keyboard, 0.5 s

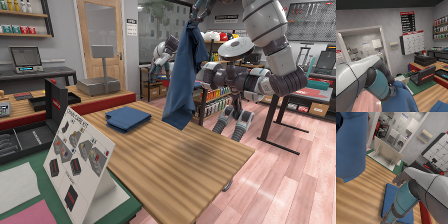R -35 249 1127, 0 100 0, -70 0 -72, 119, tips 21 -14 152, 30 130 154, 6 130 155. L 107 -78 818, -51 85 12, 72 34 61, 0, tips 21 -41 153, 29 -61 154, 6 -58 153. Base. Camera 572, 2 39 92, 100 -5 0

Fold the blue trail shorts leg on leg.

-
